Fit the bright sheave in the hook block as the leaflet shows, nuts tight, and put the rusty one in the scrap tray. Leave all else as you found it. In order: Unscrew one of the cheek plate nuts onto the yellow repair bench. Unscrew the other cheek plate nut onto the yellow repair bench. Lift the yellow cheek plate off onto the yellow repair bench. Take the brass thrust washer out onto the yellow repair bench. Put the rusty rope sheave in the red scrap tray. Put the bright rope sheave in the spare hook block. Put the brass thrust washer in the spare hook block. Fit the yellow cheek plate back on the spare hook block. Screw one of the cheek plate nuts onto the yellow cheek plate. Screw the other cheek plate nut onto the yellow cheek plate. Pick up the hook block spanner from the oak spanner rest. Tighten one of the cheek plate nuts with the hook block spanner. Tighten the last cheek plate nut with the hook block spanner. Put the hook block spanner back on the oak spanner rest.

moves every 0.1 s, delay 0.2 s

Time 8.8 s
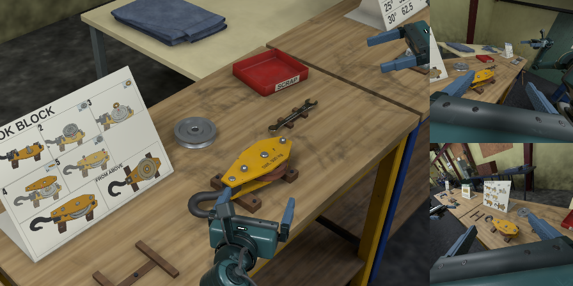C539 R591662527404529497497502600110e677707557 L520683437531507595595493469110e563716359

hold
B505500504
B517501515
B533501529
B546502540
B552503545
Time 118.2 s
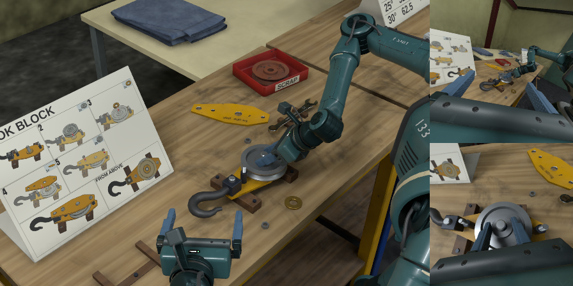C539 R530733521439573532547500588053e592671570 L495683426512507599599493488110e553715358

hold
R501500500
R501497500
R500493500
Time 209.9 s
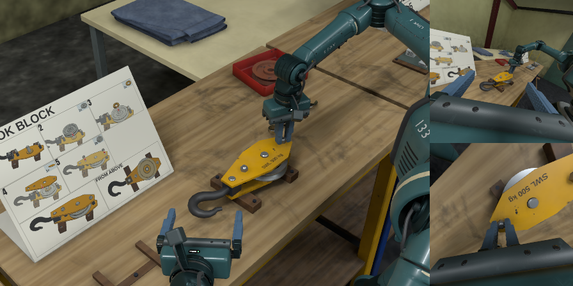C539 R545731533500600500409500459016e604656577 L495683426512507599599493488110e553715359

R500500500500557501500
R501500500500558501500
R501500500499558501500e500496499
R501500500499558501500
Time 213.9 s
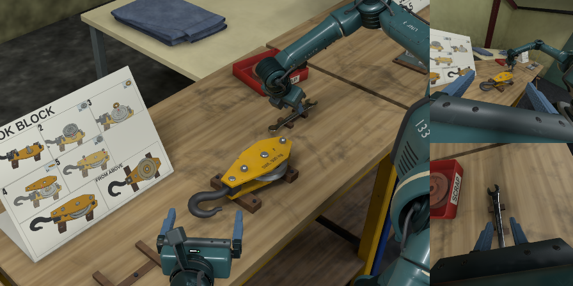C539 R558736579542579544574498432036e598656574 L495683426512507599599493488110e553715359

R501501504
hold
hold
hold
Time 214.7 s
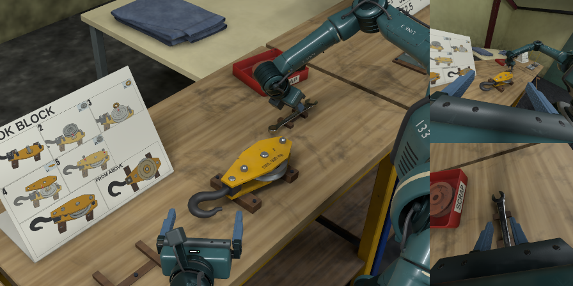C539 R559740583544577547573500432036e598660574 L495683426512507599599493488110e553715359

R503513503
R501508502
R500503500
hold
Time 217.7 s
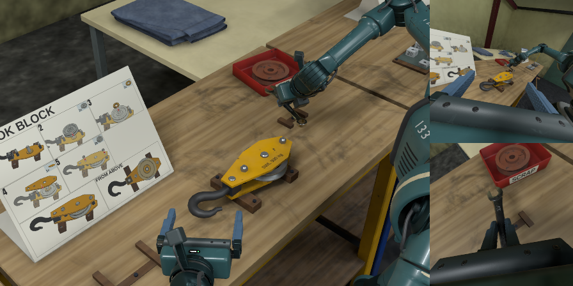C539 R548731579471579555588500547017e624658584 L495683426513507599599493488110e553716358

R492495492499472500500
R492494492499472500500
R492494492500472499500
R492494492500472499500
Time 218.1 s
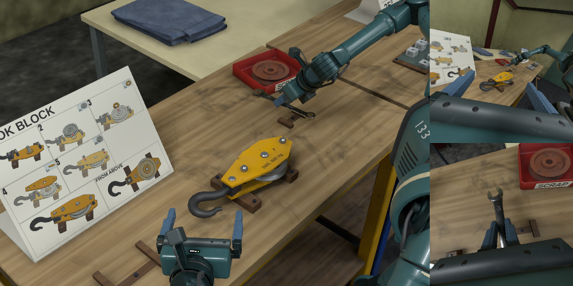C539 R544728575450580534555500583017e635659586 L495683426512507599599493488110e553716358

R493494492499472499500
R494493492500472500500e514506500
R494493492500472500500e509507500
R494494492500472499500e504501500
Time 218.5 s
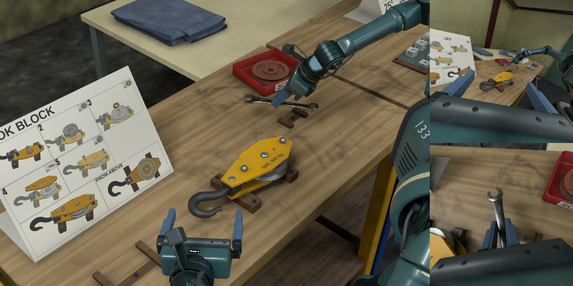C539 R541726571442580512521500598017e642660586 L495683426512507599599493488110e553716358

R495494492501474500500e501499500
R497496495501484500500e500499500
Re500499500
R500499499500499500500
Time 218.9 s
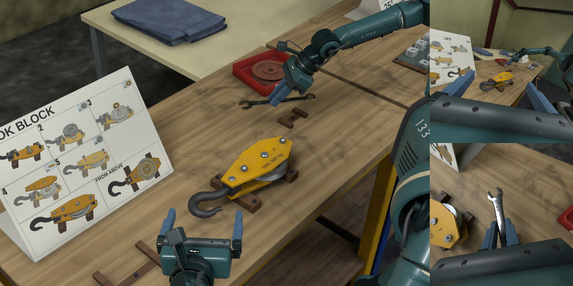C539 R539724568442581491485500599017e643661586 L495683426512507599599493488110e553715359

hold
hold
R498498497501488499500
R497495494501476499500
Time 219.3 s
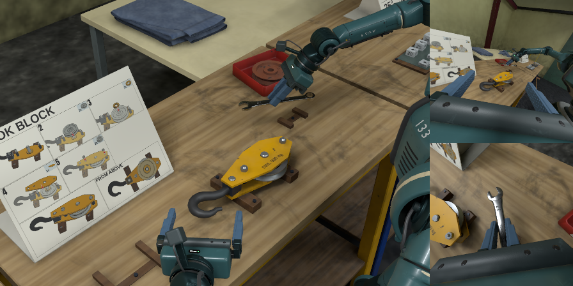C539 R539724568442581491485500599017e643660586 L495683426512507599599493488110e553715359

R496494492500472499500
R496494492500472499500
R496494492501472499500
R497494492501472500500
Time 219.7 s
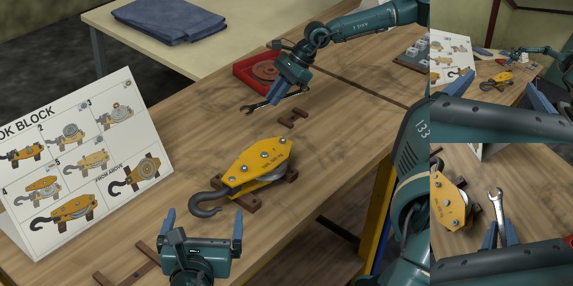C539 R538722565451582469448501585017e638661586 L495683426512507599599493488110e553715359

R498495492501472500500
R498497493501472499500
R497498493502472499500e470497495
R497500493502472500500
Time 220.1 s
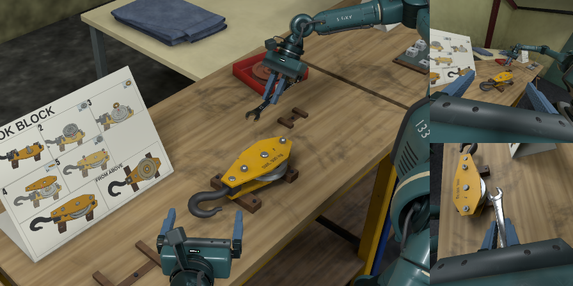C539 R537720561469582452417501555017e628662585 L495683426512507599599493488110e553715359

R498501494501472500500
R498503494501472499500
R498504494502471499500
R498504494502472500500
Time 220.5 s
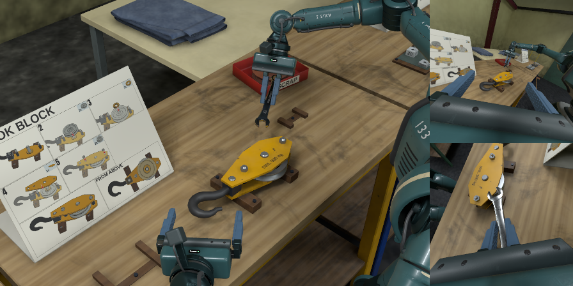C539 R536720559492583445401500515017e615662582 L495683426512507599599493488110e553716358

R498503495501473500500
R498503496501475500500
R498502497501482500500
R499502498501490500500
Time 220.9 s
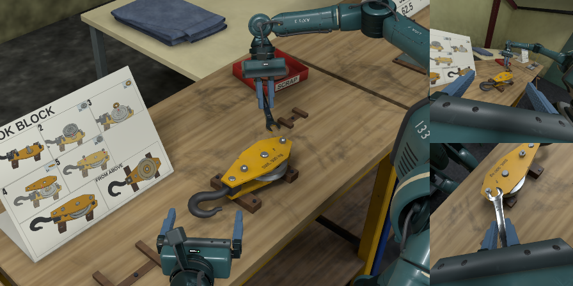C539 R535722556515584447404500473017e601664576 L495683426512507599599493488110e553716358

R500501500500495500500
R500500500500497500500
hold
hold
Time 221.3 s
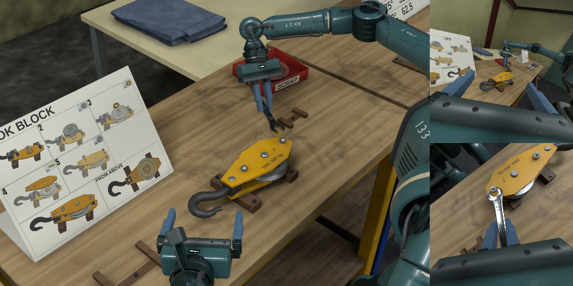C539 R534722556520584449407500463017e597665574 L495683426512507599599493488110e553716358

hold
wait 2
R499502500
R499505500
R499509498
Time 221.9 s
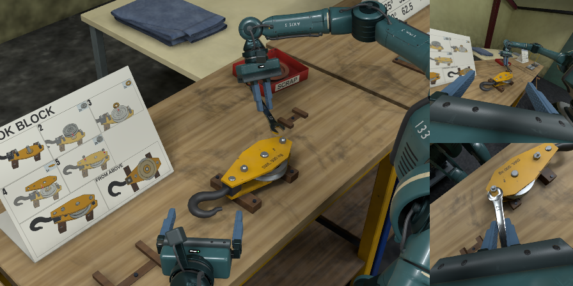C539 R534723556520584450407500463017e597665574 L495683426512507599599493488110e553716358

R499511497e496501498
R501509495
R503504494
R505501493
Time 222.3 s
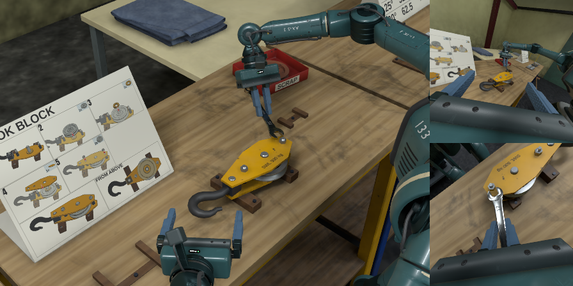C539 R534727554521584449407500463017e597666574 L495683426512507599599493488110e553716358

R505501493
R504501495
R503500497
R501500498500500500500
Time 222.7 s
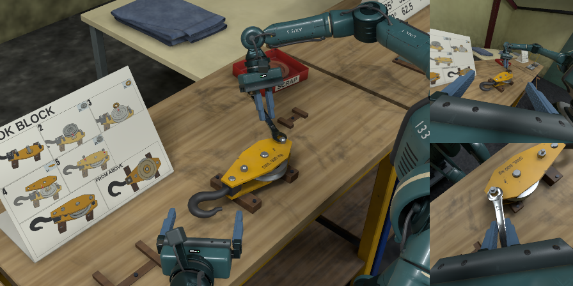C539 R536727552520584449407500463017e599665575 L495683426512507599599493488110e553716358

hold
R500500500
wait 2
R501500498
R503500497
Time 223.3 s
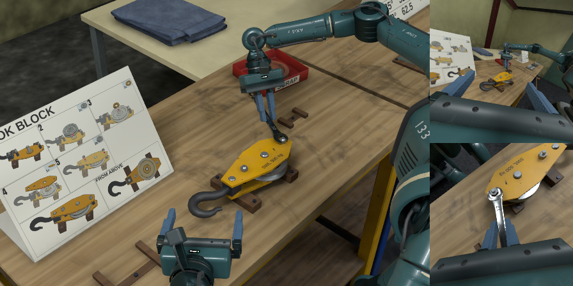C539 R537727551521584449407500463017e599665575 L495683426512507599599493488110e553716358

R504500498500504500500
R506500501500508500500
R508500502500512500500
R511500503500516500500
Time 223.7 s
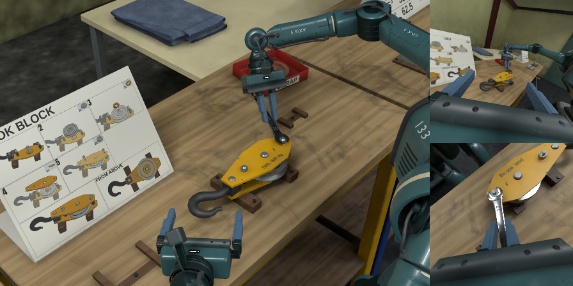C539 R538727551517584448405500469017e603665577 L495683426512507599599493488110e553716358

R513500503500518500500
R513500502499519500500
R514500501499519499500
R514500500499519499500
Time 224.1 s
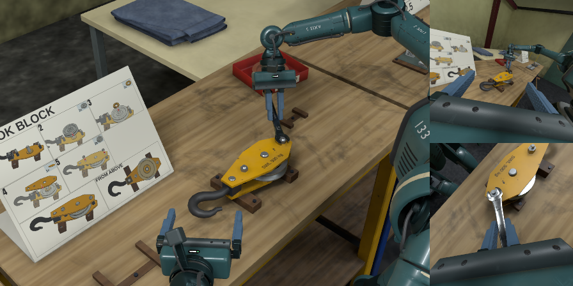C539 R542727552504584446400500493017e615664582 L494683426512507599599493488110e553716358

R514500499499519499500
R514500499499519499500
R514501498499519499500
R515501497499519499500
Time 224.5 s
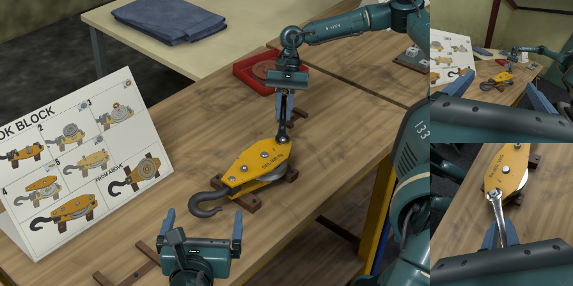C539 R547727552489584447402499519017e627664585 L494683426513507599599493488110e553716358

R515501496499520499500e529497502
R515501495499520499500
R514500494498520498500
R515500493498520498500
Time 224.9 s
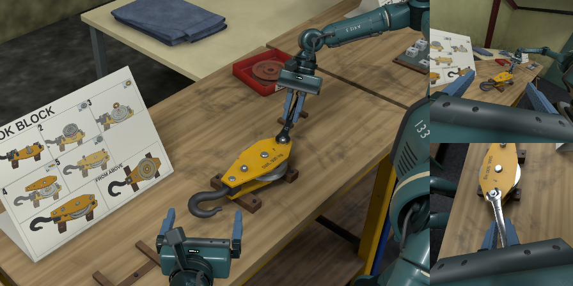C539 R552727550475584452410498544017e639663586 L494683426512507599599493488110e553715359

R515501491498520499500
R515501490498520499500
R514500489498520498500
R514500488498520498500
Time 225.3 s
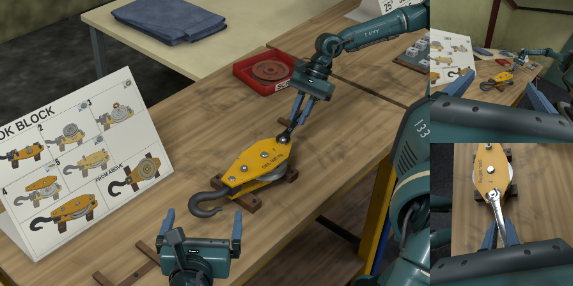C539 R556727548461584462427498569018e649664586 L494683426513507599599493488110e553715359

R514501486498520498500
R513501484497520498500
R513501483497520498500
R512501482497520498500
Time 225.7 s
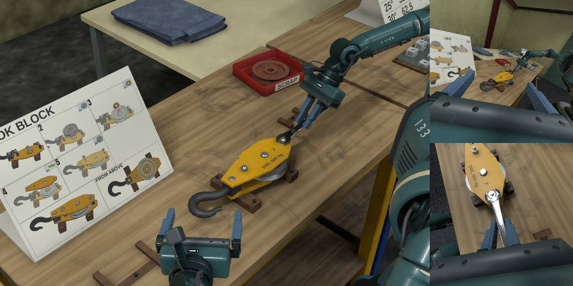C539 R559727545453584472445498584018e655665585 L494683426513507599599493488110e553715359

R511501483498516498500
R509501484498512498500
R508501486497508498500
hold
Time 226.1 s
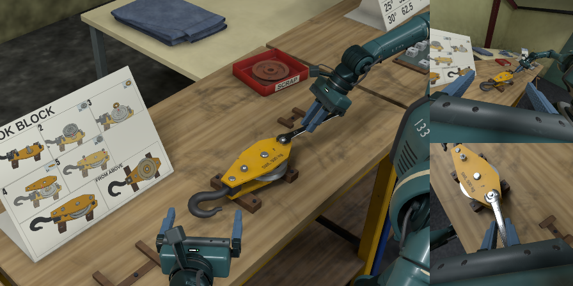C539 R561727543448584483465497593019e656666584 L494683426513507599599493488110e553715359

hold
R505500492497497498500
R503500495498492498500
R501500498499491499500
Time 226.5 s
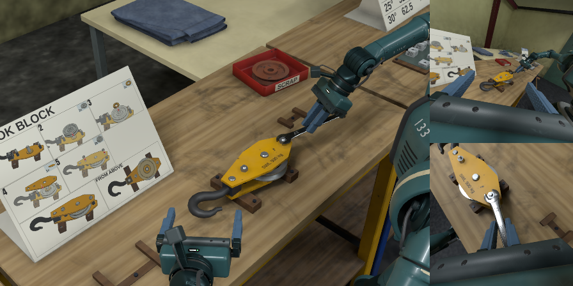C539 R561727542449584480461499592018e657666584 L494683426512507599599493488110e553715359

R500500501499491499500
R501500503
R504500504500497500500
R508500506
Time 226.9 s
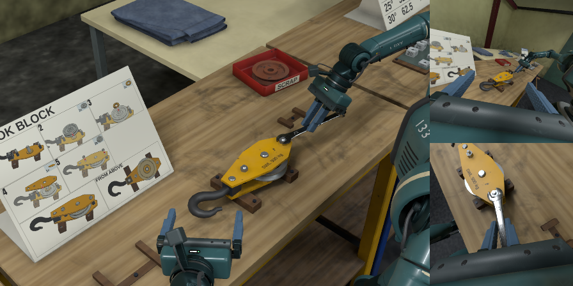C539 R561727543452584474452500588017e657666584 L495683426512507599599493488110e553715358

R509499508
R508499507
R505498504
R503494502
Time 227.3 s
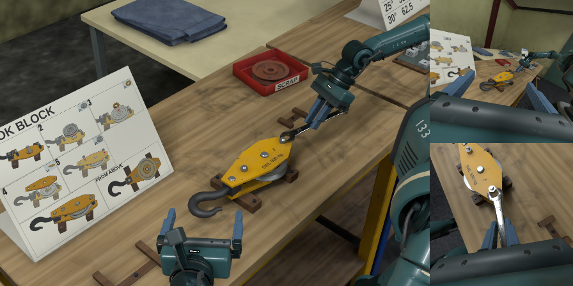C539 R565727546452584474452500587017e662667583 L495683426512507599599493488110e553715359

R500489500
R493486494499500500500
R486486487
R477491477500499500500e466488507
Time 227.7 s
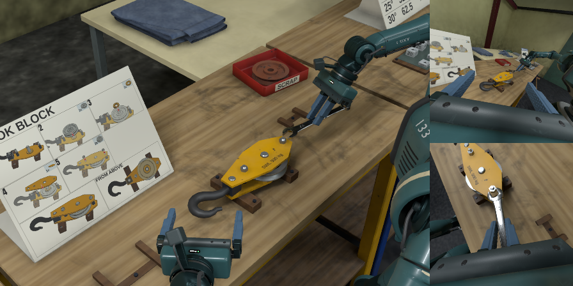C539 R564723546453584473451500587017e662666583 L495683426512507599599493488110e553715359

R469497469e451484508
R466500466500499500500e445484505
R466500465500498500500
R467500467
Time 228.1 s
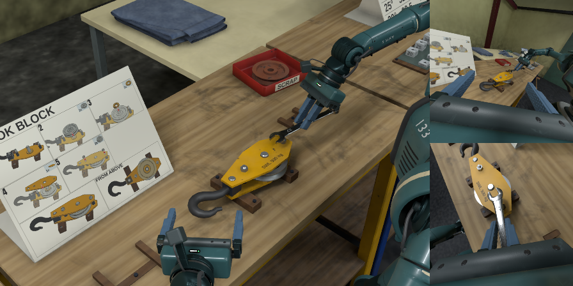C539 R550721531454584473450501586017e642660586 L495683426512507599599493488110e553715359

R471500470500499501500
R480500478
R488500487
R494500494
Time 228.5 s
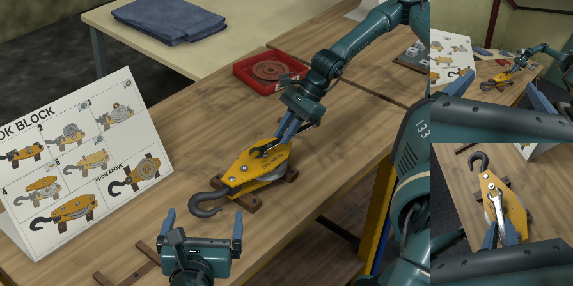C539 R540721521453584472449500586017e622658584 L495683426512507599599493488110e553715359

hold
hold
R500500500
hold
hold
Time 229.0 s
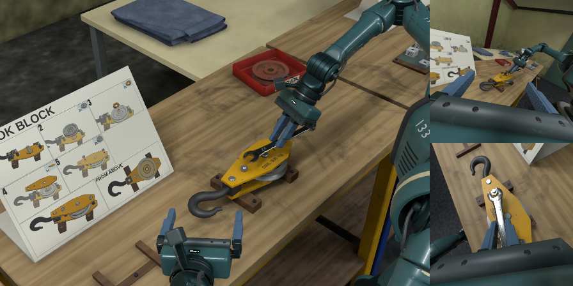C539 R538722519453584472449500586017e619658583 L495683426512507599599493488110e553715359

hold
R501502501
R501505502
R501510503500499500500e500500500
R501513503501499499500e497501499
R499511501
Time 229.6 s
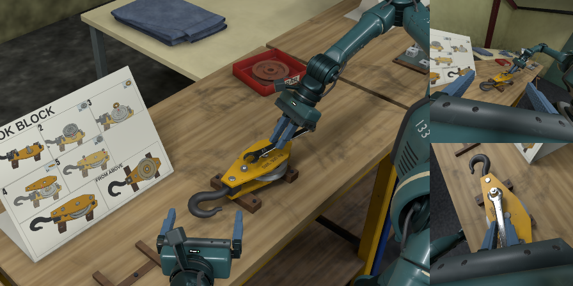C539 R539724520453584472448500586017e619658583 L495683426512507599599493488110e553715359

R497509498
R495505495
R494503493
R494501494
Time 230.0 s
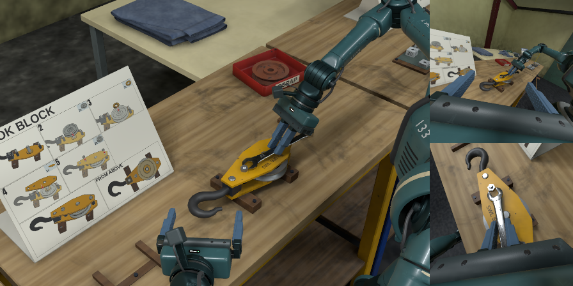C539 R537728518454584472448500585017e617660583 L495683426512507599599493488110e553715359

R497501496
R499501498
hold
hold
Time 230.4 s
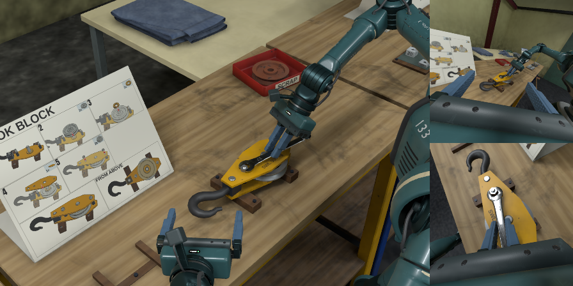C539 R535728517454584472448500585017e614660582 L495683426512507599599493488110e553715359

R498500498
R497500496
R499500495500503500500
R503500495500507500500
R504500492500512500500
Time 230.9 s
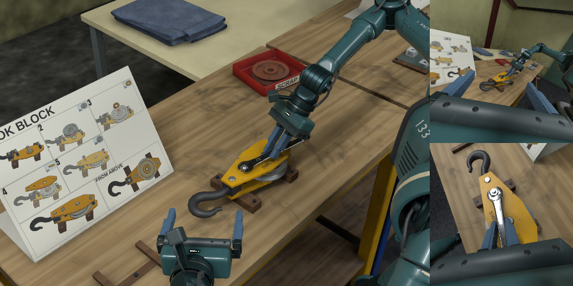C539 R535728516454584473449500586017e613660581 L495683426512507599599493488110e553715359

R505500489500515499500
R505501487500517499500e483501493
R505501486499517499500e480502490
R504501486499517499500e480504491
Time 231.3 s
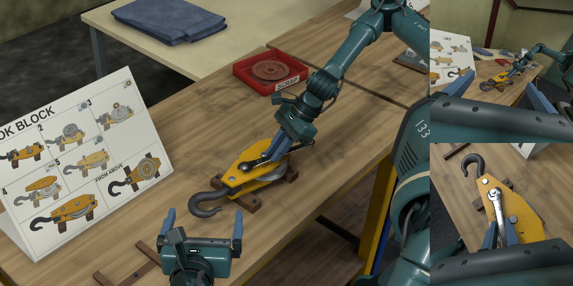C539 R536728513449584483467499594017e608661580 L495683426512507599599493488110e553715359

R503501485499518500500e477506489
R502501484499518500500e474505486
R501501484499518500500e473506484
R500501484498518500500e473506481
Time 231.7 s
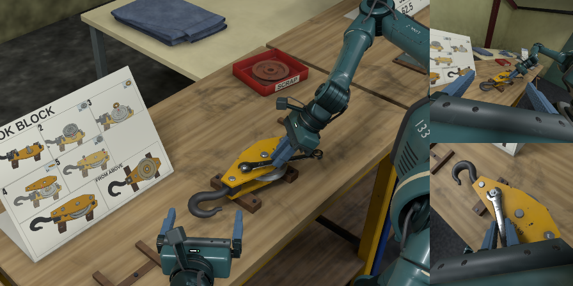C539 R538728508445584499496498600017e599663575 L495683426512507599599493488110e553715359

R499501484498518499500e473504480
R498501484498518499500
R498501484499518500500
R496501483499519500500
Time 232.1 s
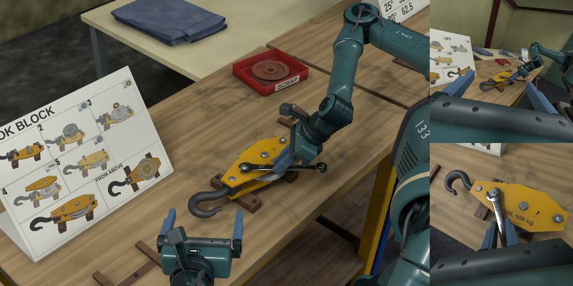C539 R538728504447584512519499598017e588664566 L495683426512507599599493488110e553715359

R495501483498519500500
R494501484498518500500
R493501484498519501500
R492501484498519501500
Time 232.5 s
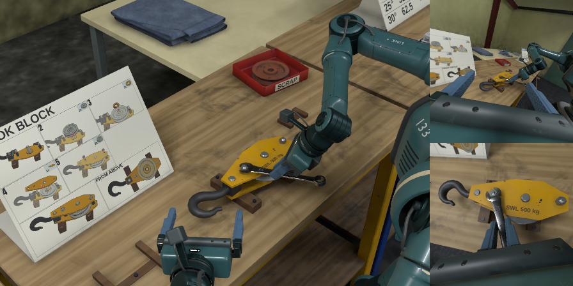C539 R536728499452584526544498590017e578667556 L495683426512507599599493488110e553715359

R491501484498519501500e483506472
R490501484498520502500e484504472
R489500484497520502500e486500473
R487500485497520502500e487494473
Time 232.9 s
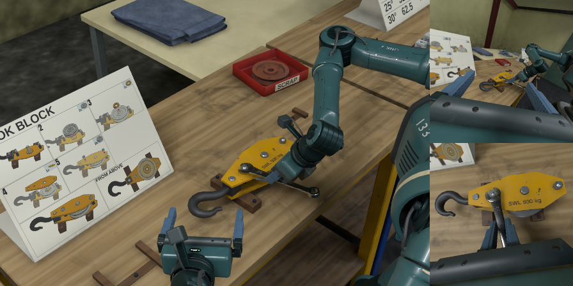C539 R534728495461584538566497575018e571669546 L495683426512507599599493488110e553716359

R487500486497519502500e488490474
R487500488498516502500e492492477
R488500489498513503500e494496484
R490500491e496497488
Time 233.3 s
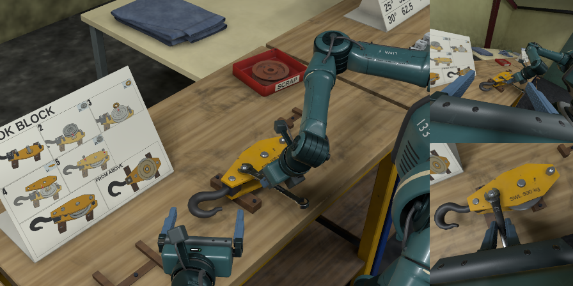C539 R532728492472584547583497556018e567666536 L495683426512507599599493488110e553715359

hold
hold
R492500493497503502500
R493500493497502502500
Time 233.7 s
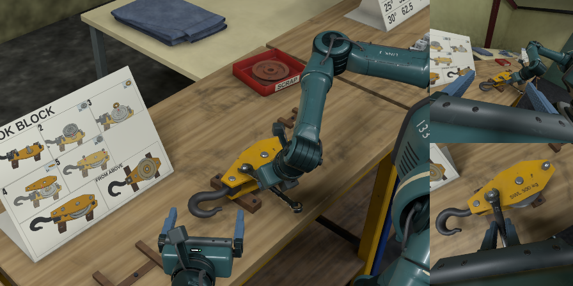C539 R531728491474583549586497550018e566665534 L495683426512507599599493488110e553716358

R495500494497498502500
R497500496497494502500
R500500498498492501500
R502500500498492500500
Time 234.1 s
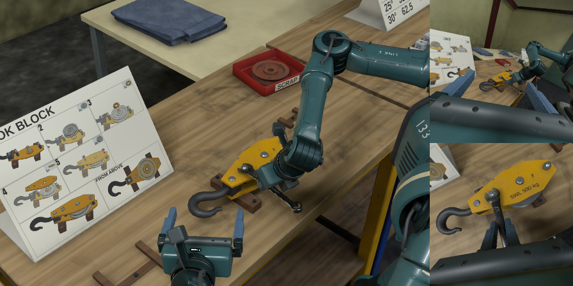C539 R531728491472584547584498554018e567664536 L495683426512507599599493488110e553716358

R503500499499494500500
R505499496
R508499493
R509499492
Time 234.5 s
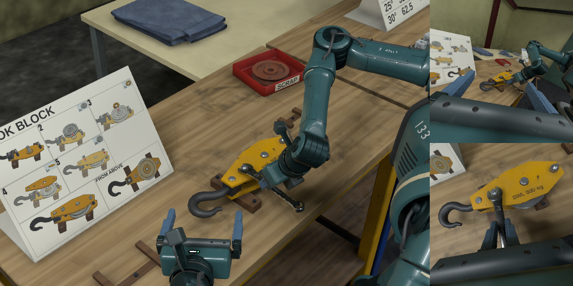C539 R532728491467584543579500561017e568664538 L495683426512507599599493488110e553716358

R508499493
R506498495
R503493498
R501487501e501485500
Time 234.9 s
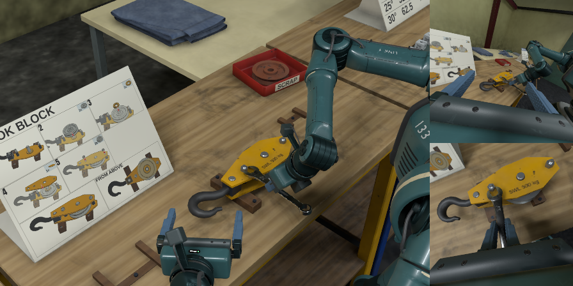C539 R536728488467584543579500562017e567664537 L495683426512507599599493488110e553716358

R503486512500504500500e505476508
R506488526500510501500
R509494539501515501500
R511498549501519500500e516486527
